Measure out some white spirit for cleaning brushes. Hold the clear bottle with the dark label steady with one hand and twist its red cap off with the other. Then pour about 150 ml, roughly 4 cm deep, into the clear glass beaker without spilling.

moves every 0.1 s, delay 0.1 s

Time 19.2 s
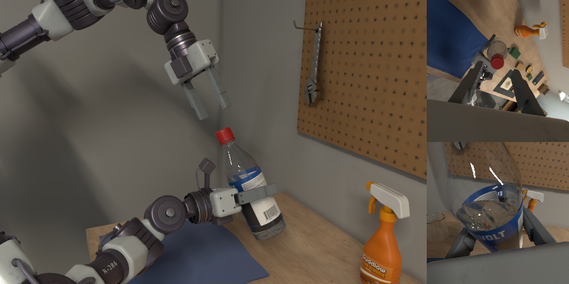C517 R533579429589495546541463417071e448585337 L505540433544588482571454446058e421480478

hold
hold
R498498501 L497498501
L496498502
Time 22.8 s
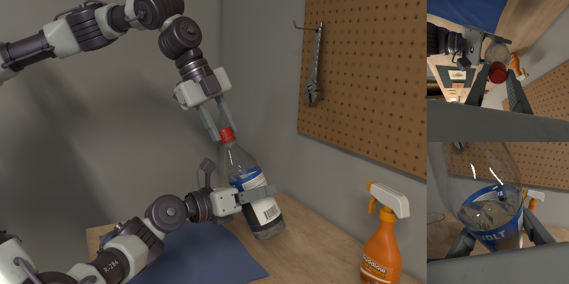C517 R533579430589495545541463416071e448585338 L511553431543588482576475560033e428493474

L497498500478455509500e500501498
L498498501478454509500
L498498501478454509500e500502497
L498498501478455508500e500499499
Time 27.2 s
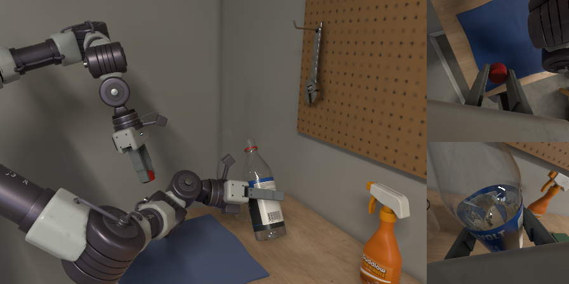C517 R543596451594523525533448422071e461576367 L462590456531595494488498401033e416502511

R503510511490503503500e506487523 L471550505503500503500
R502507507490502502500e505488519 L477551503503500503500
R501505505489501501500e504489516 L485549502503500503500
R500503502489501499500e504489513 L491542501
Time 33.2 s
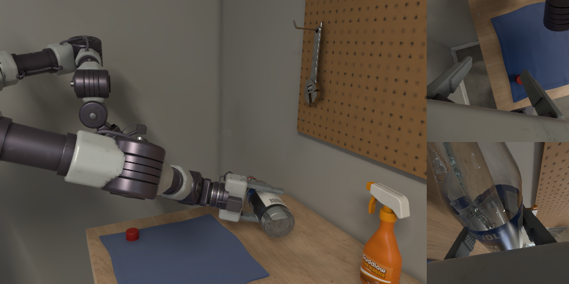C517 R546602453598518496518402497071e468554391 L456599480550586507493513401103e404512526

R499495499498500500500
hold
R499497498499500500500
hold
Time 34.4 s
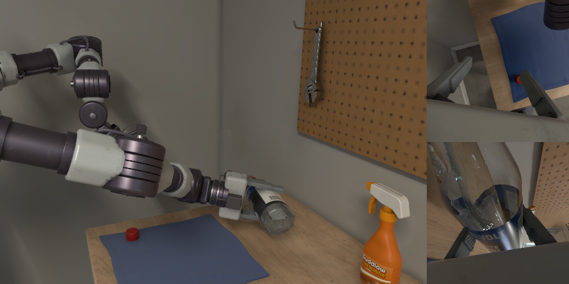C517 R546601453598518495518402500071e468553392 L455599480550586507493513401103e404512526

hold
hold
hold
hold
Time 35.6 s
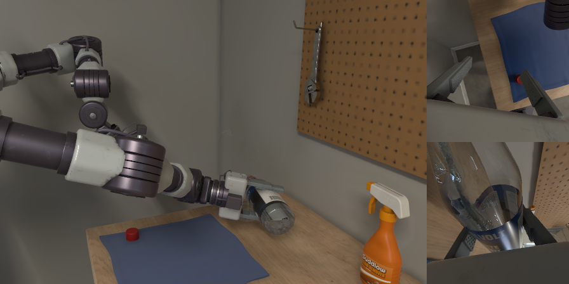C517 R546601453598518495518402500071e468553392 L455599480550586507493513401103e404512526

hold
hold
hold
hold
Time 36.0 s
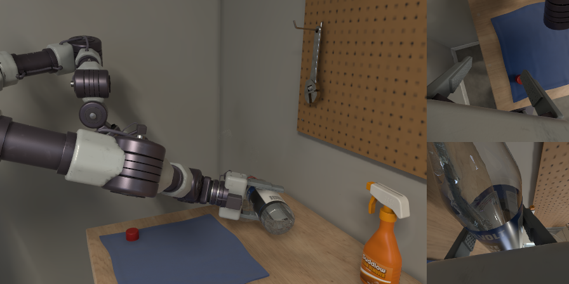C517 R546601453598518495518402500071e468553392 L455599480550586507493513401103e404512526

hold
hold
hold
hold
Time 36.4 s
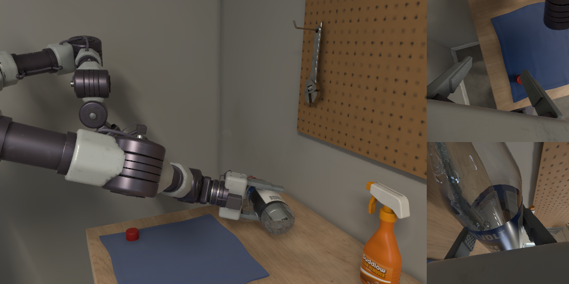C517 R546601453598518495518402500071e468553392 L455599480550586507493513401103e404512526

R499499499501500500500
R499504499505500501500
R498510499509500501500
R498513499510500502500
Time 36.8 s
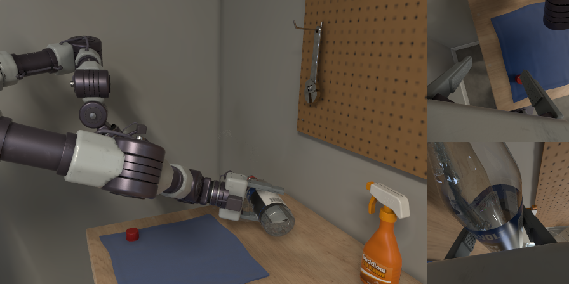C517 R546602453598519495519402495071e468554392 L455599480550586507493513401103e404512526

R498513501511500502500
R498510501511500502500
R498508501510499502500
R498503500506500501500
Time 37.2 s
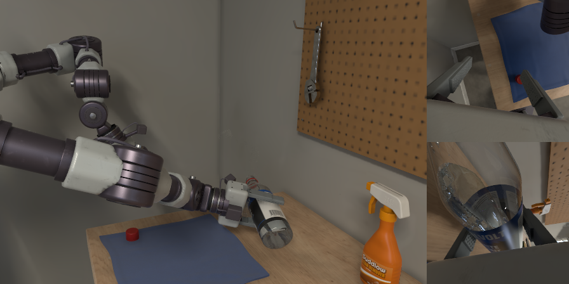C517 R546608453597523499522405480071e466557391 L456599480550586507493513401103e404512526

hold
hold
hold
hold
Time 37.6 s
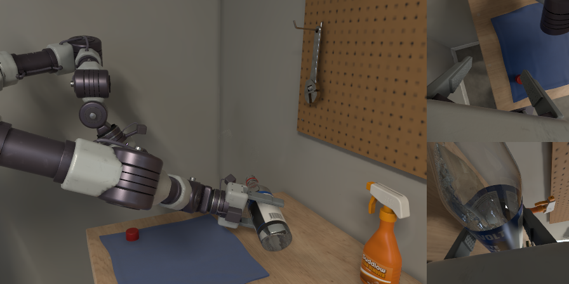C517 R546609454597523499523406476071e466558391 L455599480550586507493513401103e404512526

hold
hold
hold
hold
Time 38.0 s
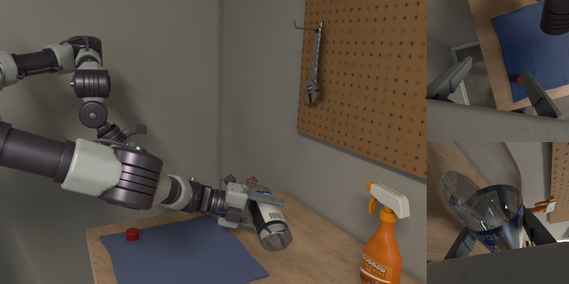C517 R546609454597523499523405476071e466558391 L456599480550586507493513401103e404512526

hold
R499498499
hold
hold
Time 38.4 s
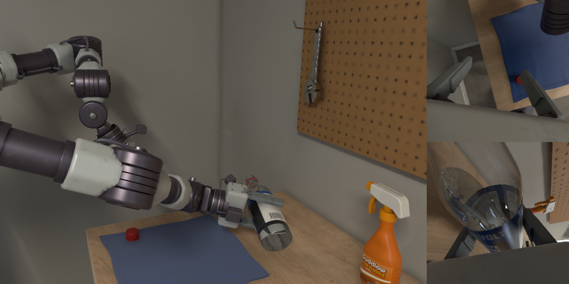C517 R546609454597523499523405476071e466558391 L455599480550586507493513401103e404512526

R498497500502500500500
R498495501505500501500
R498493501510500502500
R499491501514500503500
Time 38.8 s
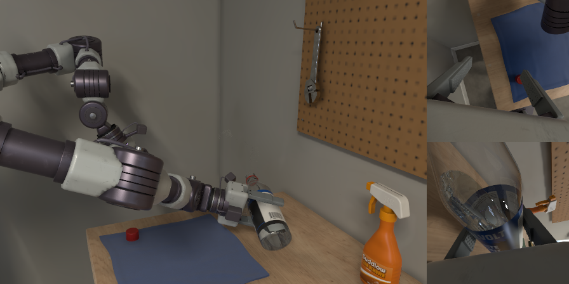C517 R546608454597525501524407471071e466558390 L455599480550586507493513401103e404512526

R499490501516500503500
R498489501517499503500
R498489501518500503500
R498489501519500503500
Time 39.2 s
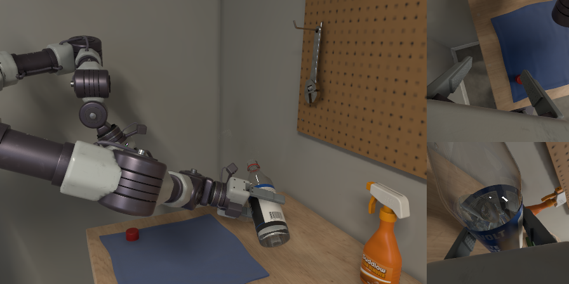C517 R545604455595529508529419450071e468557384 L456599480550586507493513401103e404512526

R498490502519500503500
R499491500518500503500
R502492493518500503500e500508483
R507492483518501503500
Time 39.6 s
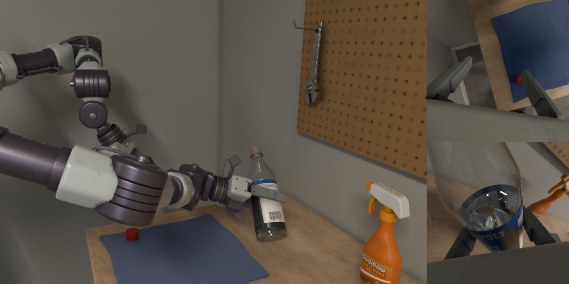C517 R545601456594531516532437429071e469558378 L455599480550586507493513401103e404512526

R514492469518502502500
R519492457519503502500
R521493451519503502500
R521493451518503502500
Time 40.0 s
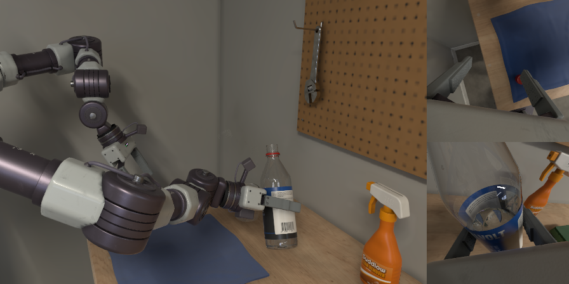C517 R552599442593530521532461414071e470560364 L456598480550586507493513401103e404512526

R521492452518503502500
R520493454518503502500
R522496456517504503500
R523501463515503503500
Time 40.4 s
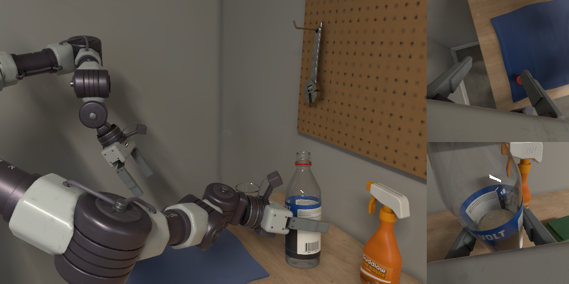C517 R562597422593527525529487405071e468561347 L456598480550586508493513401103e404512526

R521509478510502501500
R516515492504501500500
R507517502
R500514502500500500500
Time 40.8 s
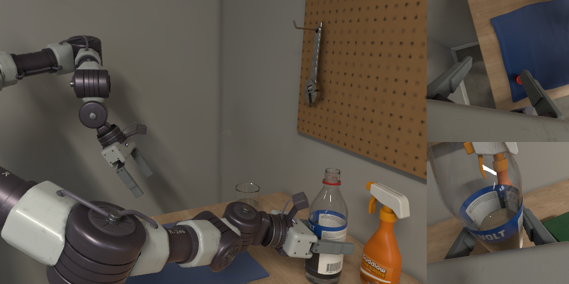C517 R571602413593526526527500404071e466563345 L456599479550586508493513401103e404512526

R497512502
R497510500
R497506501
hold
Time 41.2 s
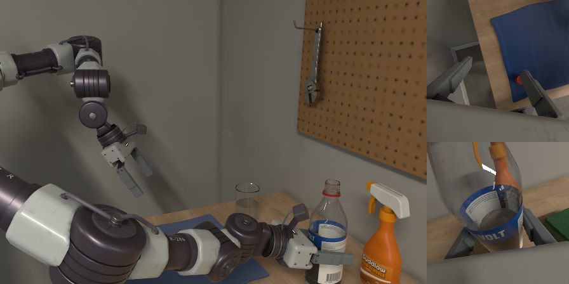C517 R571607414593526526527500404071e465566348 L456598480550586508493513401103e404512526

hold
R498500500500500500533
hold
hold
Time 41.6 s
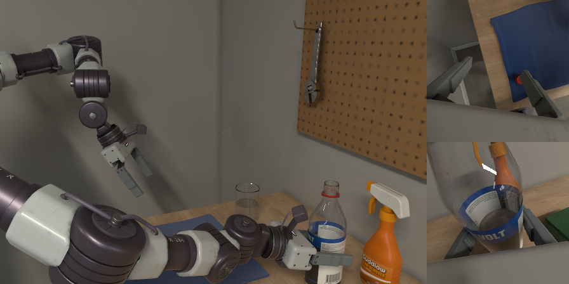C517 R571608414593526526527500404074e465567348 L456598480550586508493513401103e404512526

hold
R499498500
hold
R498498500
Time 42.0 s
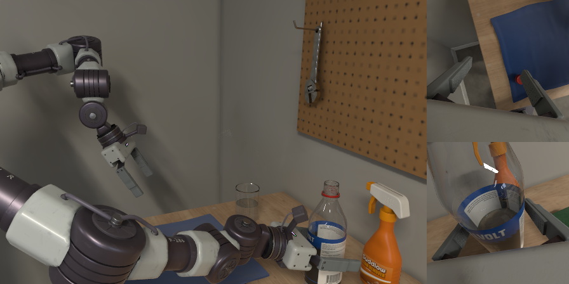C517 R571608414593526526527500404104e465567348 L456598480550586508493513401103e404512526

R492497498
R484495496
R474492493
R467489491500500500500
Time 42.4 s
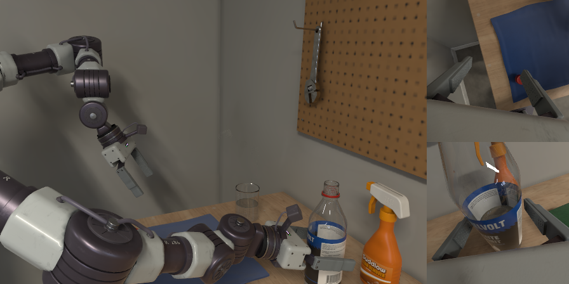C517 R567606413593526526527500404104e465567345 L456599480550586508493513401103e404512526

R462485490500500502500
R462481491499500504500
R469476493498500508500
R476473495497500511500
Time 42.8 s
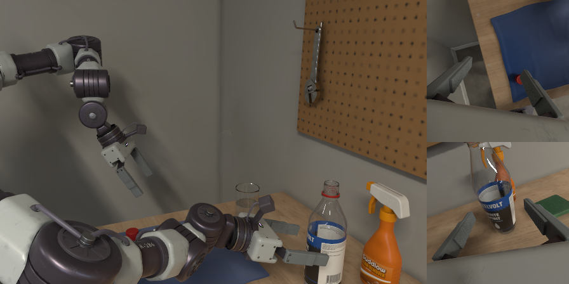C517 R551600409592530525527500404104e462564332 L455598480550586508493513401103e404512526

R485475496497500509500
R491482497498500506500
R495491499499500504500
R498496500
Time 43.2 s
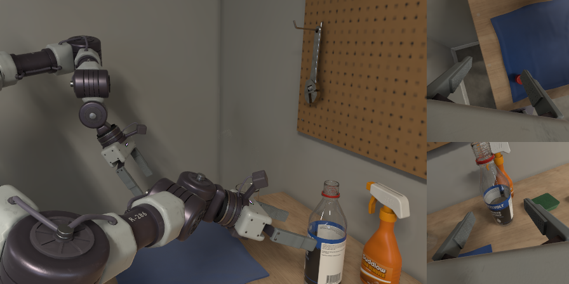C517 R546591407588541524526500404104e461557325 L456598480550586508493513401103e404512526

hold
hold
hold
hold
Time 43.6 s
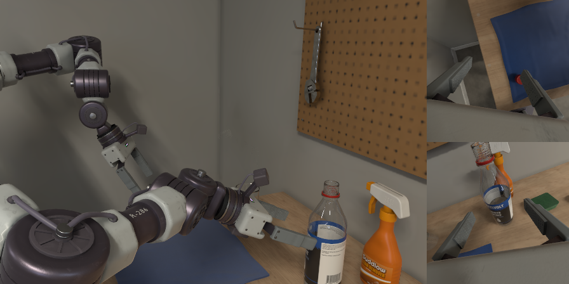C517 R546591407587542524526500404104e462557325 L456598480550586508493513401103e404512526

hold
R499499502
hold
hold
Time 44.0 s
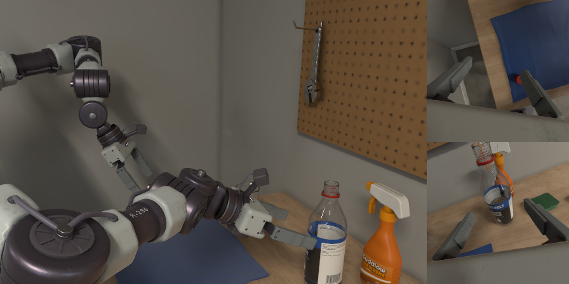C517 R546591407587542524527500404104e462557325 L456598480550586508493513401103e404512526

hold
hold
hold
hold
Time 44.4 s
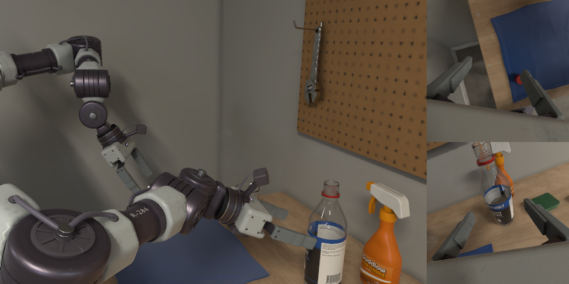C517 R546591407587542524526500404104e462557325 L456598480550586508493513401103e404512526

hold
hold
hold
hold
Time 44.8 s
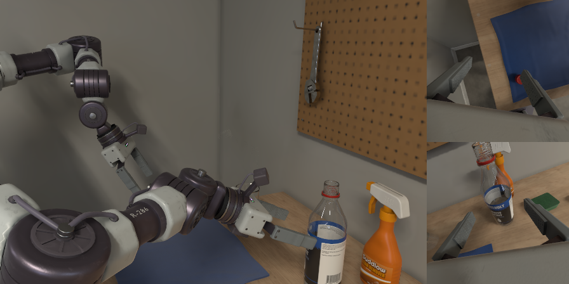C517 R546591407587542524526500404104e462557325 L456598480550586508493513401103e404512526

hold
hold
hold
hold
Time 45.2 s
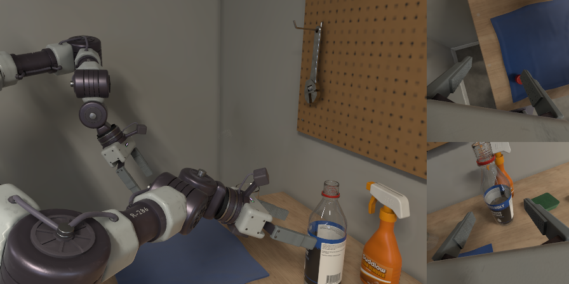C517 R546591407587542524526500404104e462557325 L456598480550586508493513401103e404512526

hold
hold
hold
hold
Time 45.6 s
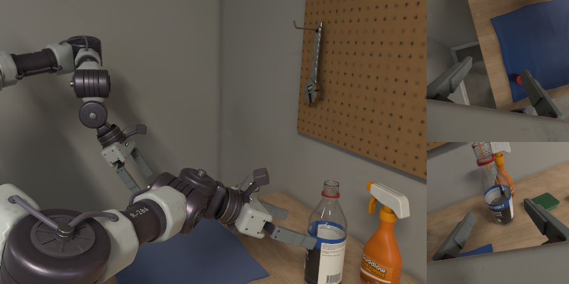C517 R546591407587542524526500404104e462557325 L456598480550586508493513401103e404512526

done
